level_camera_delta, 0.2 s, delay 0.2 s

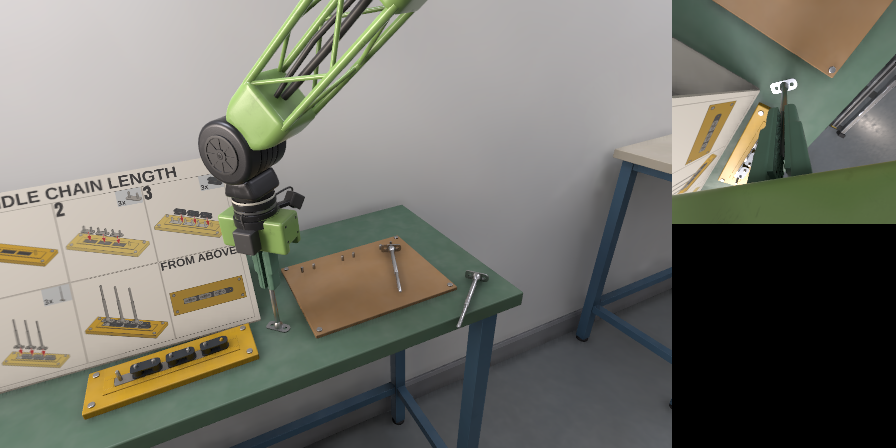R -137 394 530, 0 100 0, 92 0 -39, 5. Base. Camera 1299, -4 47 88, 100 8 0

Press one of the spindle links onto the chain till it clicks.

R498482499500500500495 B500500500
